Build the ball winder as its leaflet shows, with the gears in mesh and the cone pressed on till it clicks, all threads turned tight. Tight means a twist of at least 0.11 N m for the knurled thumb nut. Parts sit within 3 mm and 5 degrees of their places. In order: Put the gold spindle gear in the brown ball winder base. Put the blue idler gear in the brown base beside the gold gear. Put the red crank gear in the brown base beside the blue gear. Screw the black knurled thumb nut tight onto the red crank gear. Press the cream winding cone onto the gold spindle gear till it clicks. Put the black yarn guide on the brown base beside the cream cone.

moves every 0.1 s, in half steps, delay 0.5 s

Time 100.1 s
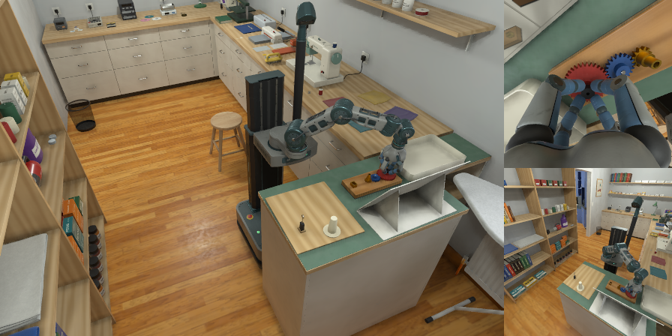C539 R663777582496599511442489580021t500480657i520500657m500520657r480500657e599700595

R498500500496612514500m500486493
R498498500494612513500r513500494
R498500500494612515500i485500492
R498500500496612514500
R498500500496612514500
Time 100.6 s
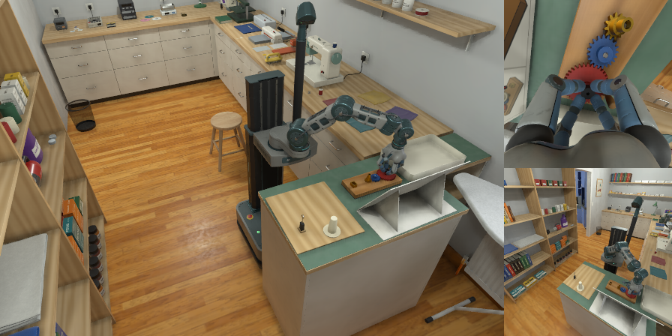C539 R663778582496599511511489599020t500480657i520500657m500520657r480500657e600696598

R498500500496610514500
R498500500496610514500
R498500500496612514500
R498500500496612516500m501488495
R498500500496612516500
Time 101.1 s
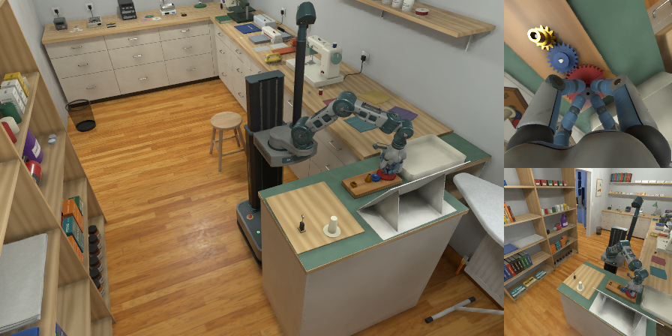C539 R663778582496599511591499541019t500480657i520500657m500519656r481500657e602693601

R498500500496612514500
R498500500494610513500
R498500500494610513500i485499492m501488495r512499495
R498500500496612514500t500510495i485499492m501489495r512499495
R498500500497612512500i485499492m501489495r512499494
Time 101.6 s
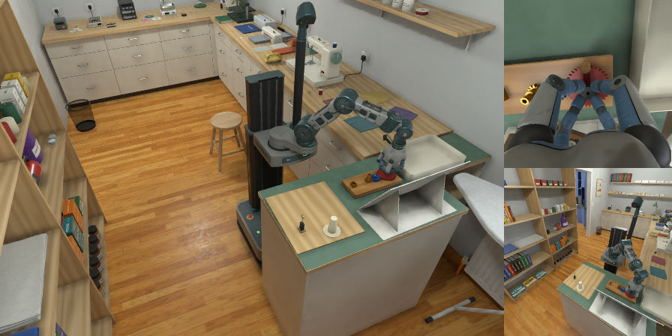C539 R663778582496599511582510443019t500480657i519500657m500519656r481500657e604692604

R498500500496612514500i485499492m501489495r512499494
R498500500494612513500i485499493m501489495r513499494
R500500500494610513500i485499493m501489495r513499494
R498500500495610511500i485499493m501489495r513499494
R498500500497612512500i485499493m502488495r513499494
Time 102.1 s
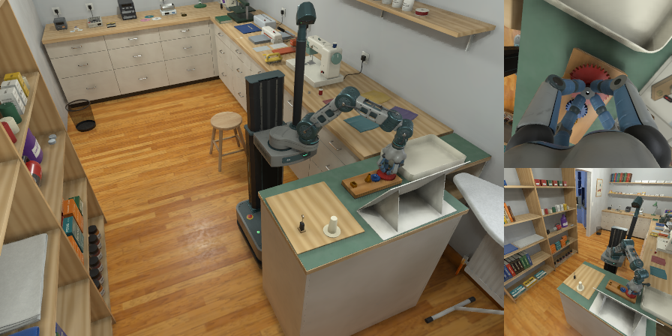C539 R663778582496599511492511401019t500480657i519500657m500519656r481500657e607691608

R500500500497604512500i485498493m502488495r513498494
R500500500497566508500i485498493m502488494r513498493
Ri486498493m502488494r513498493
Ri486498493m502487494r513498493
Ri486498493m502488494r513498493
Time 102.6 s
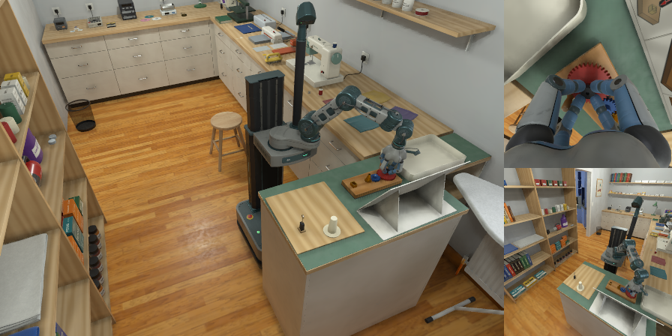C539 R663778582496599511411501455019t500481657i519500656m500519656r480500657e608691611

Ri485498493m502488494r513498493
Rt500504498i493499497m501494497r507499497
Rt500499500i501500500m500499500r500500501
Rt500498500i502500500m500502500r498500500
Rt500496500i504500500m500504500r496500500
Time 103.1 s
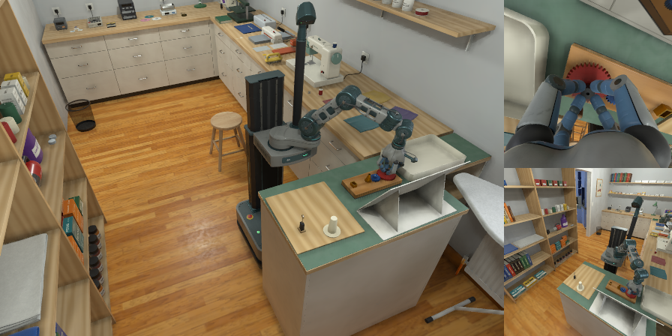C539 R663778582496599511400495504019t500481657i519500656m500519657r480500657e609692613

Rr497500499
Rt500498500r497500500
Ri502500500m500502500
Rt500499501
R500500500502476498500i502500501r499500500
R500498500503434492500m500501501
R498498500505402489500
R498496500505390489500
R500496500506388487500
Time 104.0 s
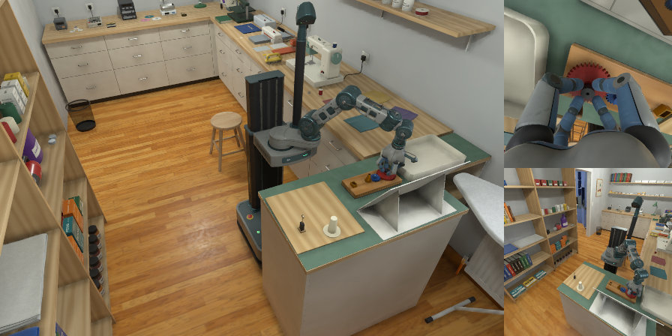C539 R663778582496599511400495504029t500476657i524500657m500524657r475500658e609692613

R500496500506388487500
R498496500506388487500
R498498500506390487500
R500500500506390487500
R500500500505388489500
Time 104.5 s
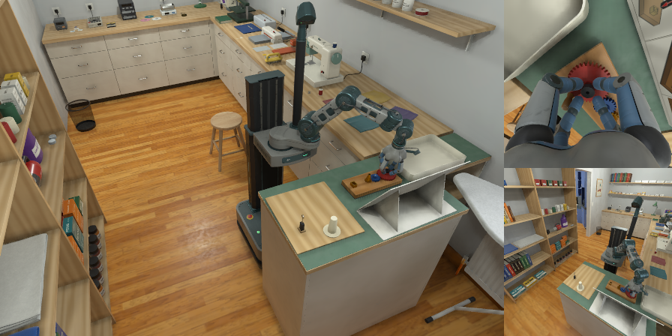C539 R663777582495599511423504436031t500475658i525500658m500525658r475500658e608691611

R500500500503388488500
R500500500506390487500
R500500500506390487500
R500500500506388487500
R500500500506388487500
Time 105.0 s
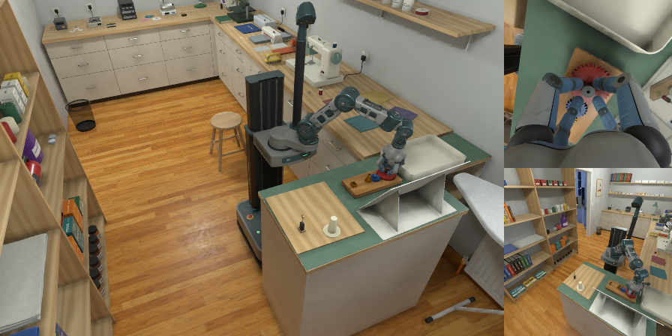C539 R663777582496599512515512402031t500475658i526500658m500525658r475500658e606691607

R498500500505390489500
R498500500505390489500
R500500500506388487500
R500500500506388487500
R500500500504390486500
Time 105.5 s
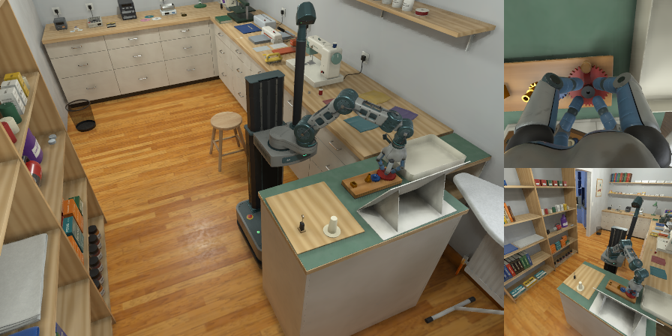C539 R663777582496599511593508464031t500475658i526500658m500525658r475500658e604692604

R500500500504390486500
R500500500506388487500
R500502500505388489500
R500504500505390489500
R500504500506390487500
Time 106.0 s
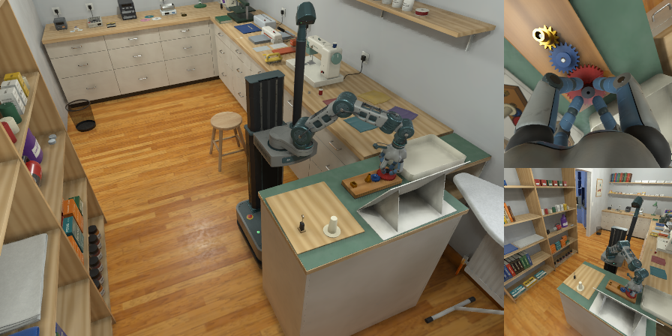C539 R663777582495599512579497561031t500475658i526500658m500525658r475500658e602694600

R498504500506390487500
R498502500503414488500
R500500500503456494500
hold
hold
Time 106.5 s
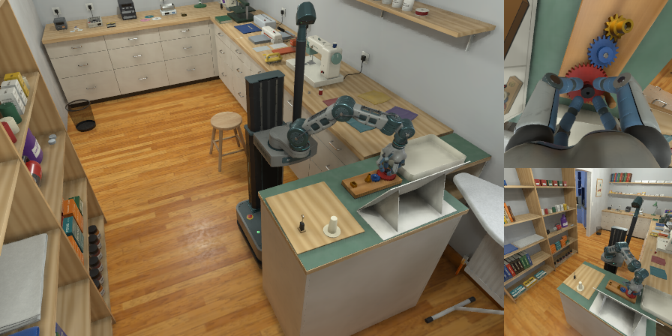C539 R663777582495599511489488599031t500475658i526500658m500525658r475500658e601697597

Rt500506500i494500500m500494500r506500500
hold
R500500500t500506500i494500500m500494500r506500500
Rt500500499i494500500r501500500
Rt500503498i497500498m500496498r504500498
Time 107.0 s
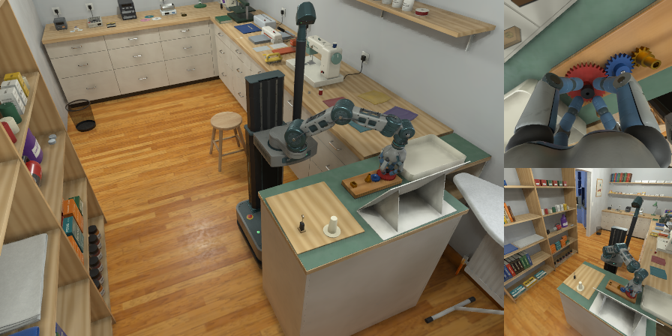C539 R663778582495599512442488580031t500475658i526500658m500525658r475500658e599700595

Rt500508496i492500495m500490495r510500495
Rt500510496i489500494m500487494r514500494
Rm500488494r512500494
R500500500498524502500t500508497r512500495
R500500500497568508500
R500500500495600511500i489500495m500488494
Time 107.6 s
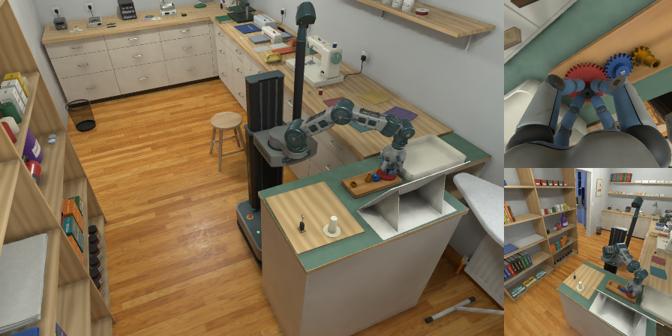C539 R663777582495599512442488581023t500479658i520500658m500521659r478500658e599700595

R500500500494610513500t500509496i488500494m500486493r514500493
R500500500494612513500t500510495i486500493m500484492r515500493
R500500500496612514500t500511495i485500493
R500500500496612514500r515500493
R498500500494612513500i485500492
